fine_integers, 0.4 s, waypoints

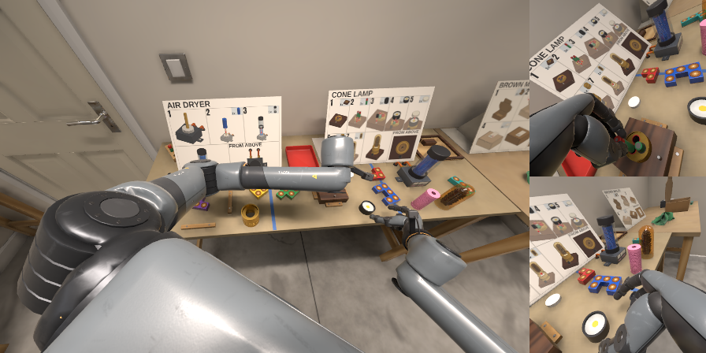R 534 -185 53, 42 57 -71, 74 -67 -10, 43, tips 17 6 123, 27 87 125, 6 44 75, -13 41 67. L 572 5 96, 0 -1 -100, -100 5 0, 5, tips 16 -35 123, 24 -57 124, 6 -57 124, -14 -43 56. Base. Head 28 52. Camera 116 36 587, 54 29 -79, 48 -88 0
53390,-18549,5347,-23858,-9998,-9201,4311,1679,575,12310,2719,8672,12497,560,4399,7481,-1312,4052,6702,57221,480,9650,21564,-22701,155,495,1646,-3533,12338,2435,-5651,12437,560,-5706,12397,-1356,-4281,5609,0,0,0,4960,9047

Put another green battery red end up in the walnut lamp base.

53391,-18528,5351,-23858,-10000,-9201,4293,1694,584,12313,2710,8668,12490,560,4428,7482,-1313,4044,6730,57191,442,8652,21566,-22701,154,0,1692,-4482,12037,2434,-5093,12251,560,-5136,12125,-1340,-4237,5647,0,3,4,4957,9046
